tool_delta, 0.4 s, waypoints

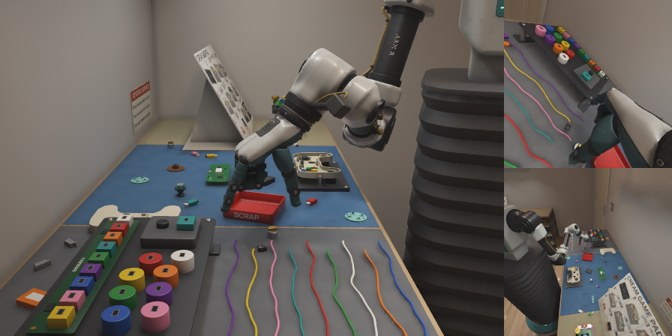R 15 291 713, -1 100 0, -97 -1 -23, 70, tips 16 -11 123, 15 105 124, 6 43 74, -10 41 66, -22 39 59. Base. Camera 372, 0 31 95, 100 0 0

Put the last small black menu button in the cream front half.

R502500506499488499501t500499500i500500500m500500500r500500500l500500500 B500500500
